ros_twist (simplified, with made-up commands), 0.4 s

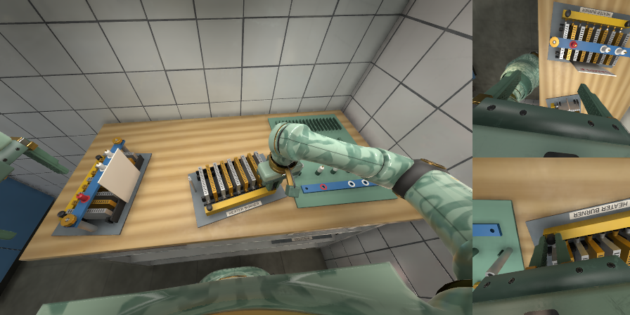R 379 -147 55, 0 0 -100, -24 97 0, 17. L 302 343 248, 1 0 -100, 98 -18 1, 110. Base. Camera 152 -7 516, 61 -6 -79, -10 -100 0

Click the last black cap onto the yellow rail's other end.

right_twist: {linear: {x: 0.000, y: 0.000, z: 0.000}, angular: {x: 0.01, y: 0.01, z: 0.00}}
right_gripper: {position: 0.032}
left_twist: {linear: {x: 0.000, y: 0.000, z: 0.000}, angular: {x: 0.00, y: 0.00, z: 0.00}}
left_gripper: {position: 0.110}
cmd_vel: {linear: {x: 0.000, y: 0.000}, angular: {z: 0.000}}
